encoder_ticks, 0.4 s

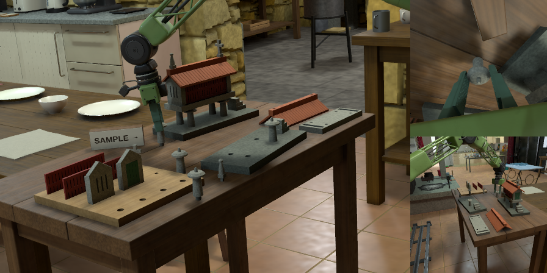R joints 16 61 69 -2 58 -12, 997 -280 33, -14 0 -99, -4 -100 0, 39. Torso joints 657. Base. Camera 906 1613 548, -2 -96 -28, -100 4 -8
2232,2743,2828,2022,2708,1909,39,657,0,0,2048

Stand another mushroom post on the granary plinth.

2231,2692,2911,2021,2676,1911,29,657,0,0,2048
